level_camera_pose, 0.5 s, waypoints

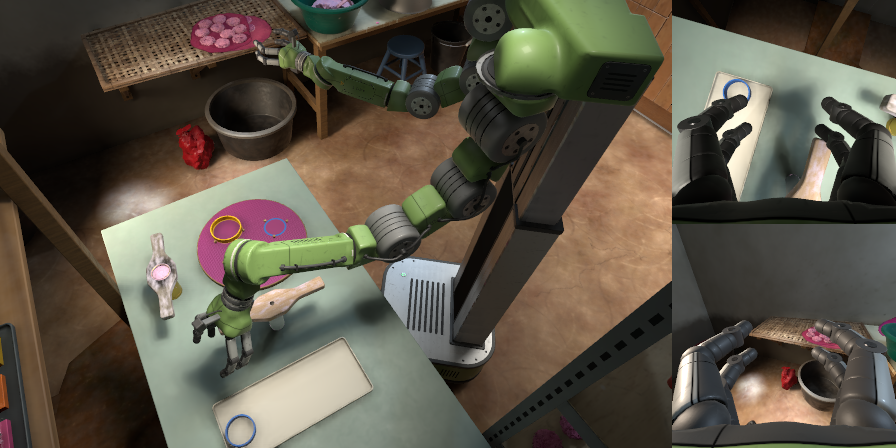R -219 790 1317, -75 0 66, 66 0 75, 69, tips 18 -43 147, 18 43 146, -18 42 146, -18 -42 146. L -249 907 340, -36 86 -35, -70 0 72, 82, tips 18 49 147, 18 -49 147, -18 -48 147, -18 48 147. Base. Camera 1071, 0 80 60, 100 0 0
R445697579425500566566500575069t500500500i500500500m500500500r500500500 L438727335464586465430500572082t500500500i500500500m500500500r500500500 B500500500

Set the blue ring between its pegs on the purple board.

R445697579425500566566500575070 L445747300474586457415500552078t500498500i500501500m500501500
